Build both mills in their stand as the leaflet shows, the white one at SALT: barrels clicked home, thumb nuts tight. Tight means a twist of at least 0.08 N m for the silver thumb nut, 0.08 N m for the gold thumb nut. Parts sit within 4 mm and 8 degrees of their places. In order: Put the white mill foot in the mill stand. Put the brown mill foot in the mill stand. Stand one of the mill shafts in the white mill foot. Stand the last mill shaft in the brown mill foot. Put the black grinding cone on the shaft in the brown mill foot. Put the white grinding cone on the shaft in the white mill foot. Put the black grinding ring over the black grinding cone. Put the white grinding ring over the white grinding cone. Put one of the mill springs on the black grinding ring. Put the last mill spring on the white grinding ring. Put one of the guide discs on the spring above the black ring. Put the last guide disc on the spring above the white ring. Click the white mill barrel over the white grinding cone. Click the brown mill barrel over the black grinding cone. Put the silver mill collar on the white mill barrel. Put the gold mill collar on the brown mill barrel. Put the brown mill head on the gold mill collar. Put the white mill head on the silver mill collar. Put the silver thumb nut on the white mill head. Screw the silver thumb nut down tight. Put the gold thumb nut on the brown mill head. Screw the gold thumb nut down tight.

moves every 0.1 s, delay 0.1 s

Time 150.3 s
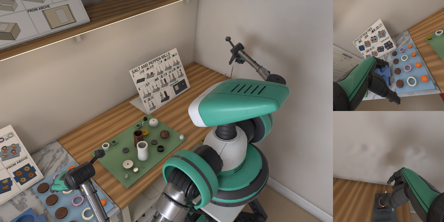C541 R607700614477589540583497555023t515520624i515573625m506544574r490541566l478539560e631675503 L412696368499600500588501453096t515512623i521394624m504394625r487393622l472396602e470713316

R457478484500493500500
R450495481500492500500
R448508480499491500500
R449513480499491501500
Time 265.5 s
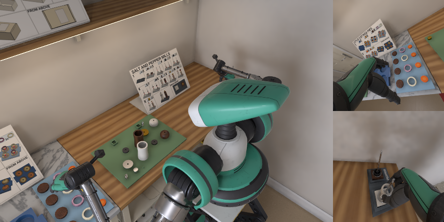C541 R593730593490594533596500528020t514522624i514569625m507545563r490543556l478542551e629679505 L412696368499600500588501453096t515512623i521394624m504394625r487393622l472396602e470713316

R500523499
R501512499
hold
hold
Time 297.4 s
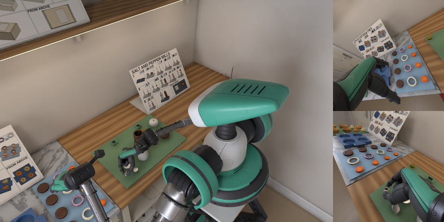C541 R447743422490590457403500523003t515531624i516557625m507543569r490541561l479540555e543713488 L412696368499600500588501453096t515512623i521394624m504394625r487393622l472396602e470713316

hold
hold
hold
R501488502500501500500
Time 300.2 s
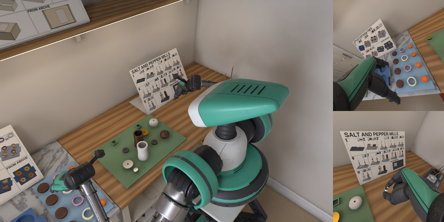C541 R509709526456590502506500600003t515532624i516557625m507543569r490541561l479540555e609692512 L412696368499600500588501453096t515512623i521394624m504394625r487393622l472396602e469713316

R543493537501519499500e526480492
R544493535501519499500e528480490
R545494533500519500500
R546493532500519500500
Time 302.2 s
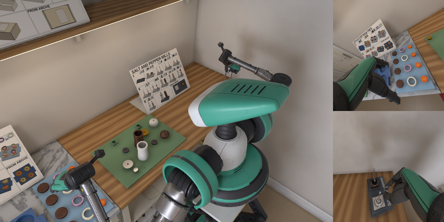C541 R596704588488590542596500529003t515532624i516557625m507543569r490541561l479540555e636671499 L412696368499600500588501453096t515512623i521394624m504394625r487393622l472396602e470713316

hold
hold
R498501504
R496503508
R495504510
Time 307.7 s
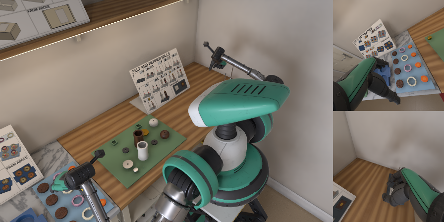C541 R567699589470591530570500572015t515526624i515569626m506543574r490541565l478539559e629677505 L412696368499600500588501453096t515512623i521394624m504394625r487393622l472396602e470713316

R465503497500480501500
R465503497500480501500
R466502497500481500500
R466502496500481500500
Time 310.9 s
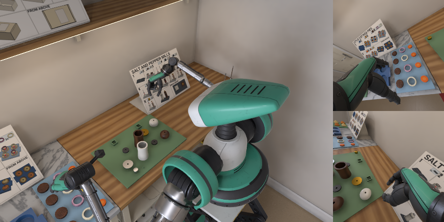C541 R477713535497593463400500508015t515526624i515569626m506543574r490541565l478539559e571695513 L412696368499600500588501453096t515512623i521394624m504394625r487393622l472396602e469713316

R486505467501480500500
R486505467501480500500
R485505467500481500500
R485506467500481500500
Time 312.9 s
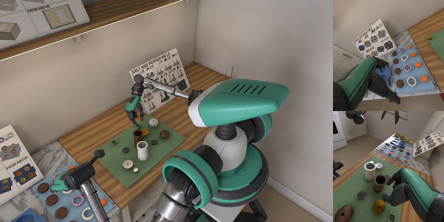C541 R458722488526594478436500423015t515526624i515569626m506543574r490541565l478539559e535690494 L412696368499600500588501453096t515512623i521394624m504394625r487393622l472396602e469713316

hold
hold
B500501500
B500507500
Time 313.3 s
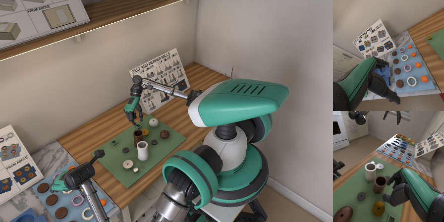C541 R457722488527594478437500422015t515526624i515569626m506543574r490541565l478539559e535690493 L412696368499600500588501453096t515512623i521394624m504394625r487393622l472396602e469713316

B500518500
B500530499
B500540499
B500545500
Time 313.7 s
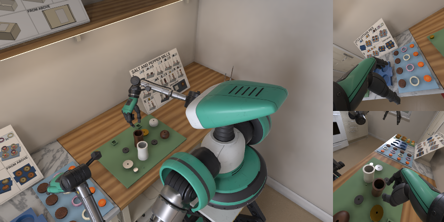C541 R453722484526594478437499422015t515526624i515569626m506543574r490541565l478539559e530690488 L409695365498600499588501453096t515512623i521394624m504394625r487393622l472396602e465713311

B499544500
B499539499
B500530499
B500518500
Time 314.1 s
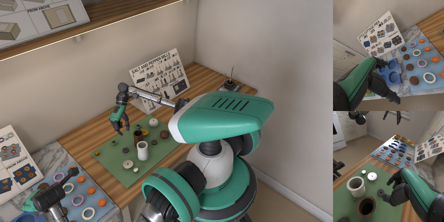C541 R441722470527594479437500422015t515526624i515569626m506543574r490541565l478539559e518690475 L396697351499600500588501453096t515512623i521394624m504394625r487393622l472396602e452713298

hold
hold
hold
hold
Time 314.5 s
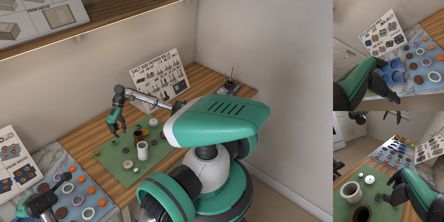C541 R437722466527594478437500422015t515526624i515569626m506543574r490541565l478539559e515690472 L392696347499600500588501453096t515512623i521394624m504394625r487393622l472396602e449713295

hold
R499511499
R500525500
R500540501
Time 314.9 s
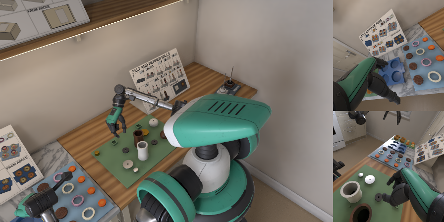C541 R437723466527594478437500422015t515526624i515569626m506543574r490541565l478539559e515691471 L392696347499600500588501453096t515512623i521394624m504394625r487393622l472396602e449713295

R499546500
R499540499
R499528499
R499514499
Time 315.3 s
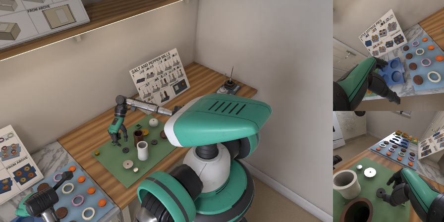C541 R437740466527594478437500422015t515526624i515569626m506543574r490541565l478539559e514696468 L392696347499600500588501453096t515512623i521394624m504394625r487393622l472396602e449713295

hold
hold
hold
hold
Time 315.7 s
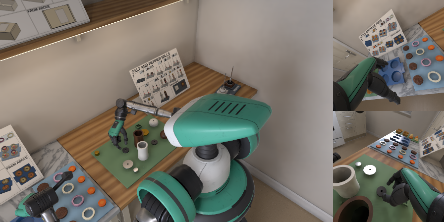C541 R437744466527594478437500422015t515526624i515569626m506543574r490541565l478539559e514697467 L392696347499600500588501453096t515512623i521394624m504394625r487393622l472396602e449713295

hold
Rt500498500i500501500
Rt500491502i499511502
Rt500478502i500523501
Rt500469500i500528499
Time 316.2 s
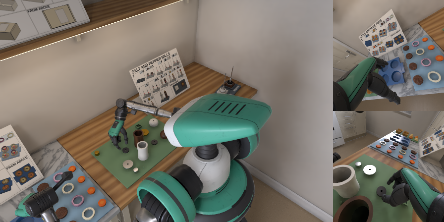C541 R437744466527594478437500422024t515520625i514576627m506543574r490541565l478539559e514697468 L392696347499600500588501453096t515512623i521394624m504394625r487393622l472396602e449713295

Rt501472497i501525496
hold
hold
Rt500498499
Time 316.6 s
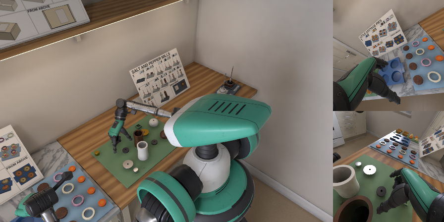C541 R437744466527594478437500422070t515489623i515605624m506543574r490541565l478539559e514697468 L392696347499600500588501453096t515512623i521394624m504394625r487393622l472396602e449713295

hold
hold
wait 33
Rt500510502i500490502
Rt500515502i500484502
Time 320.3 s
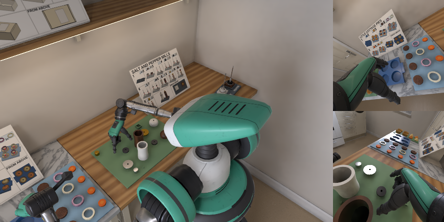C541 R437744466527594478437500422071t516488623i515606624m506543574r490541565l478539559e514697468 L392696347499600500588501453096t515512623i521394624m504394625r487393622l472396602e449713295

Rt500515498i500484496
Rt500512493i500488491
Rt499511486i500489483
Rt500510485i500494490
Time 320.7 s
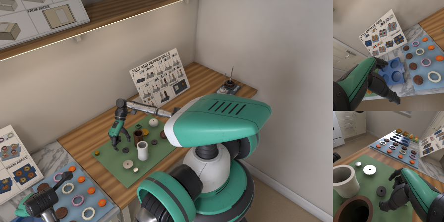C541 R437744466527594478437500422043t516506622i515586621m506543574r490541565l478539559e514697468 L392696347499600500588501453096t515512623i521394624m504394625r487393622l472396602e449713295

Rt500504491i500497492
Rt500501497i499500500
Rt500505499i501496499m500500499r500500499l501500499
Rt500501500i500499500m500501500r500500501l501500500
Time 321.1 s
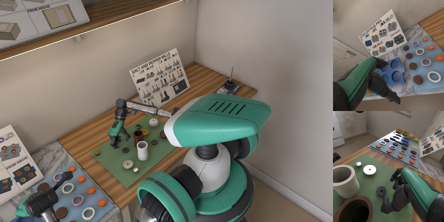C541 R437744466527594478437500422032t516514608i516579609m506543574r490541565l478539559e514697468 L392696347499600500588501453096t515512623i521394624m504394625r487393622l472396602e449713295

Rt500504499i500496498m500500499r499500500l500500499
Rt501506499i501494498m500500497r500500497l500500498
R501503500t500499499i500501499m500499500r500499500l500500499
R504511497m500500502r500500501l500500501
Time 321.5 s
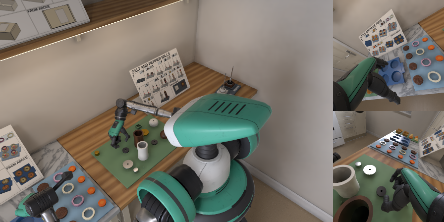C541 R437744466527594478437500422025t516519608i516574608m506544573r490541565l479539558e514697468 L392696347499600500588501453096t515512623i521394624m504394625r487393622l472396602e449713295

R507518495
R508521494r500500501
R506520495
R503517497
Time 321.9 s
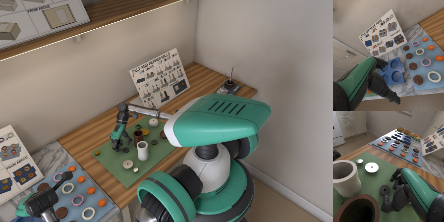C541 R439750464527594478437500422029t516516607i516577607m506544575r490540566l478539559e517703468 L392696347499600500588501453096t515512623i521394624m504394625r487393622l472396602e449713295

R501512498500499500500
hold
hold
hold
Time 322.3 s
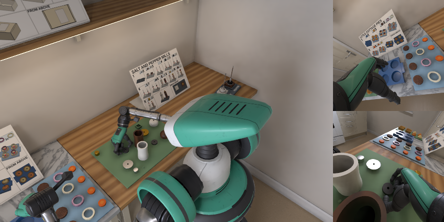C541 R440755464527594479438500422029t516516607i516577607m506544575r490540566l478539559e517704468 L393696347499600500588501453096t515512623i521394624m504394625r487393622l472396602e449713295

hold
Rt499500500
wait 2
R501504500t500504499i501496500
Rt500505499i501495500
Rt500505500
Rt500504500i500496500
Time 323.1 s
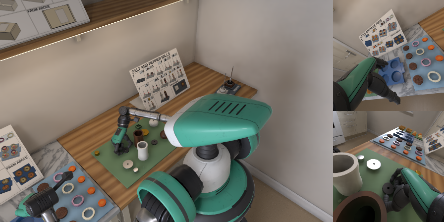C541 R440755464527594479438500422025t517519606i517574607m506544575r490540566l478539559e517704468 L392696347499600500588501453096t515512623i521394624m504394625r487393622l472396602e449713295

R501503500i500496501
Ri500496501
Rt499502501i500496501
R501500500i500500501
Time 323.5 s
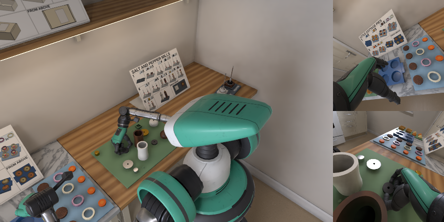C541 R440755464527594479438500422020t518522606i517569607m506544575r490540566l478539559e517704468 L392696347499600500588501453096t515512623i521394624m504394625r487393622l472396602e449713295

R501496500t499504499i500497499m500500498r500500499l501500499
R500490500t500508498i501493497m500500497r500500497l501500497
R500483500i502492496m500500497
R500478500t501503499i501495498m500500497r500500497l501500497
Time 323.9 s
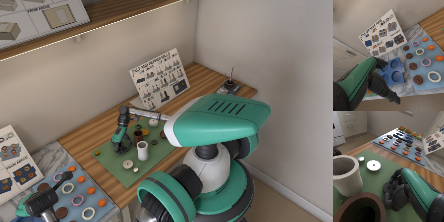C541 R440752464527594479438500422018t517523606i517568607m506544572r490540564l479539557e518704468 L392696347499600500588501453096t515512623i521394624m504394625r487393622l472396602e449713295

R500479500i500496499m500500497r500500497l500500498e503493507
R500488500m500500497r500500497l500500498e502494505
Rt499502499m500500497r500500497l500500498
R500499500i501496498m500500497r500500497l500501498
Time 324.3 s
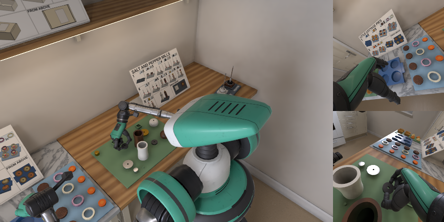C541 R440746464527594479438500422017t518524606i517569608m506544569r490540560l479540555e519702471 L392696347499600500588501453096t515512623i521394624m504394625r487393622l472396602e449713295

hold
Rm500500497r500501498l500501498
hold
R500492500
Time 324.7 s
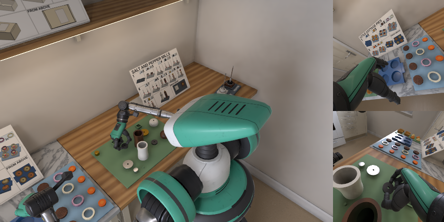C541 R440746464527594479438500422017t517524606i517569607m506544565r491540558l478541552e518702471 L392696347499600500588501453096t515512623i521394624m504394625r487393622l472396602e449713295

R501480501t500502499m500501498r499501499l500501499
R503465504500502500500
R505454509500504500500
R511451517500507500500r500502499
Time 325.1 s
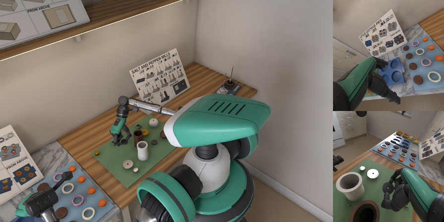C541 R441736465527594478436500423018t517524606i517569607m506545563r490541557l478542551e520700473 L392696347499600500588501453096t515512623i521394624m504394625r487393622l472396602e449713295

R517455525500510500500
R523465534500513500500t500503498i500495498
R527474541500516500500t500504498i501494498
R530484544499518499500t500505498i501493498e536499521
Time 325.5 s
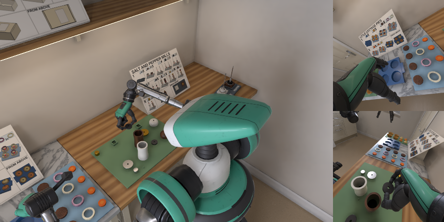C541 R448718476522594475425500434018t517524606i517569607m506545563r490543556l478542551e527697480 L392696347499600500588501453096t515512623i521394624m504394625r487393622l472396602e449713295

R531489546499518499500t500506498i501492497e537499518
R531493546500518500500t500504499i501493498e536499516
R531494546500518500500t500502499i501496499
R531493546500519500500
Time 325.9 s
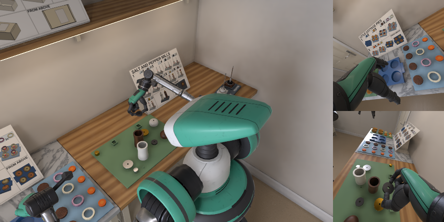C541 R461714495515594469410500456018t518524606i517569608m506545563r490543556l478542551e543696488 L392696347499600500588501453096t515512623i521394624m504394625r487393622l472396602e449713295

R531493546500519499500
R532494544500518499500
R533494543500518500500
R535494542501518500500
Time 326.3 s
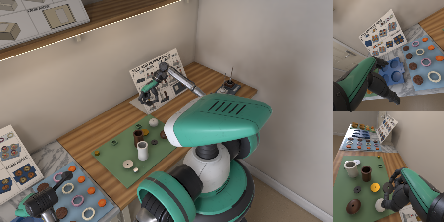C541 R473711514506594466402500482018t518524606i517569608m506545563r490543556l478542551e556696492 L392696347499600500588501453096t515512623i521394624m504394625r487393622l472396602e449713295

R536495541501519499500
R537495539500519500500
R538495537500518500500e531493501
R539495535500518499500
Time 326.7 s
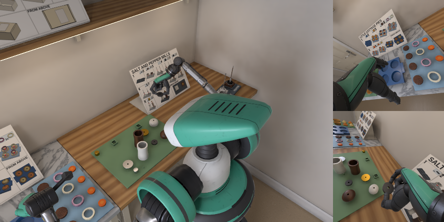C541 R488709531496594466401500510018t518524606i517569608m506545563r490543556l478542551e568694494 L392696347499600500588501453096t515512623i521394624m504394625r487393622l472396602e449713295

R540495534501519499500
R541496533501519500500
R543496531500518500500
R544497529500518500500
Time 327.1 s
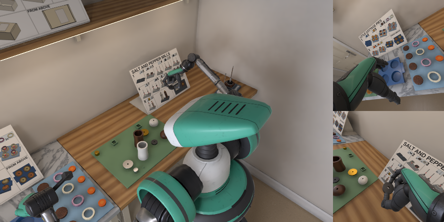C541 R505707546488594468407500536018t518524606i517569608m506545563r490543556l478542551e581692493 L392696347499600500588501453096t515512623i521394624m504394625r487393622l472396602e449713295

R545497528501519500500
R547497526501519499500
R548497524500518499500
R549498523500518500500
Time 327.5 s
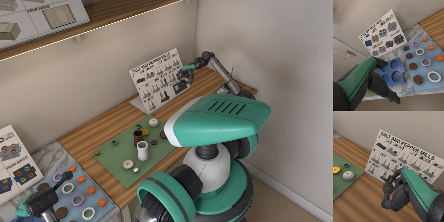C541 R524706558480594473420500560018t518524606i517569608m506545563r490543556l478542551e593689490 L392696347499600500588501453096t515512623i521394624m504394625r487393622l472396602e449713295

R549498522500519500500
R551498520500519499500e528480488
R551498519500519499500
R552498519501519500500
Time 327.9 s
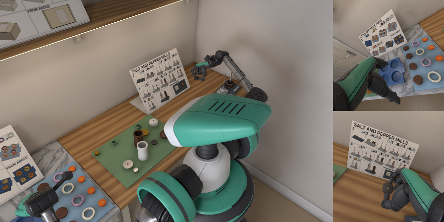C541 R545705567473594479439501580018t518524606i517569608m506545563r490543556l478542551e604683486 L392696347499600500588501453096t515512623i521394624m504394625r487393622l472396602e449713295

R551499519501518500500
R552498519500518499500
R551499519500519499500
R551499519500519500500
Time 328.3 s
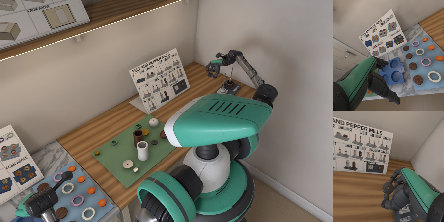C541 R563705574469594486460501592018t518524606i517569608m506545563r490543556l478542551e613674480 L392696347499600500588501453096t515512623i521394624m504394625r487393622l472396602e449713295

R550499518501518500500
R542498515501515499500
R530499511500511499500t500503498i500495498
R516500507500506499500
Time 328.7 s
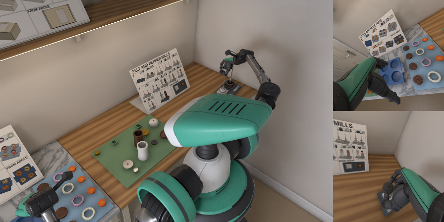C541 R585704583467594495486500599018t518524606i517569608m506545563r490543556l478542551e615670478 L392696347499600500588501453096t515512623i521394624m504394625r487393622l472396602e449713295

R506500503t500502499i500496499
R501500500500501500500
hold
hold
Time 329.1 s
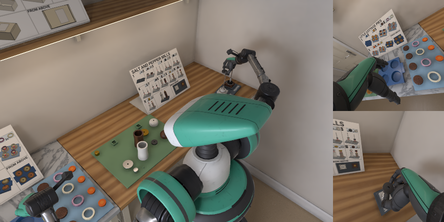C541 R588705584467594496490501600018t518524606i517569608m506545563r490543556l478542551e614671479 L392696347499600500588501453096t515512623i521394624m504394625r487393622l472396602e449713295

hold
B500496500
B500487500
B500476500
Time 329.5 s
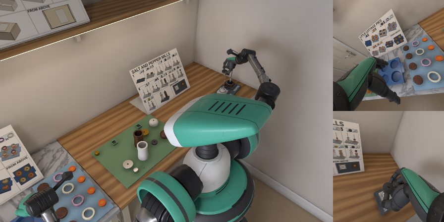C541 R588704584467594496490500600018t518524606i517569608m506545563r490543556l478542551e615671479 L393696348499600500588501453096t515512623i521394624m504394625r487393622l472396602e450713295

B500465500
B500457500
B500452500
B500450500
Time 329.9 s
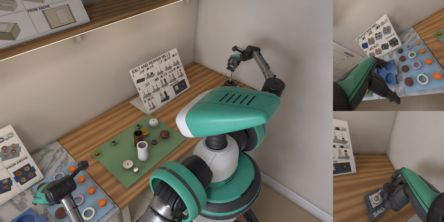C541 R599705596467594496490500600018t518524606i517569608m506545563r490543556l478542551e624671489 L404696359499600500588501453096t515512623i521394624m504394625r487393622l472396602e459713305

B500450500
B500455500
B500461500
B500470500
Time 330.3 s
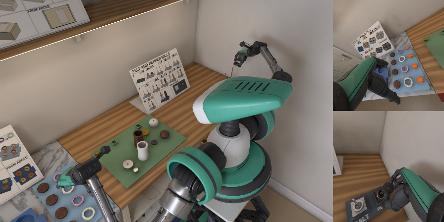C541 R613705611466594496490501600018t518524606i517569608m506545563r490543556l478542551e638671504 L418696374499600500588501453096t515512623i521394624m504394625r487393622l472396602e473713320

B500481500
hold
hold
hold
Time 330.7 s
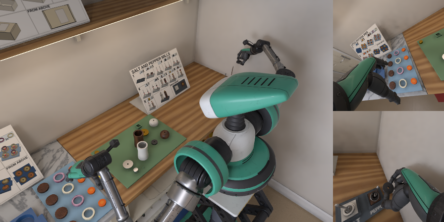C541 R618705616466594496490501600018t518524606i517569608m506545563r490543556l478542551e644671510 L422696379499600500588501453096t515512623i521394624m504394625r487393622l472396602e479713326

hold
hold
hold
hold
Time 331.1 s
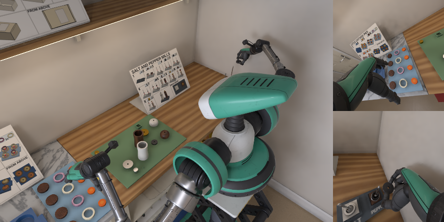C541 R618705615466594496490501600018t518524606i517569608m506545563r490543556l478542551e644671510 L422696379499600500588501453096t515512623i521394624m504394625r487393622l472396602e479713326

hold
hold
hold
R499505502
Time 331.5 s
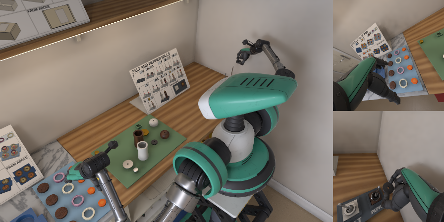C541 R617704615467594496490500600018t518524606i517569608m506545563r490543556l478542551e644671510 L422696378499600500588501453096t515512623i521394624m504394625r487393622l472396602e479713326

R497510504
R496512504
R497510504
R498506502
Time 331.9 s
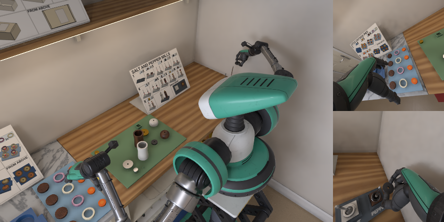C541 R616708616467594496490501600018t518524606i517569608m506545563r490543556l478542551e643673511 L422696378499600500588501453096t515512623i521394624m504394625r487393622l472396602e479713326

hold
hold
hold
hold
R494501500
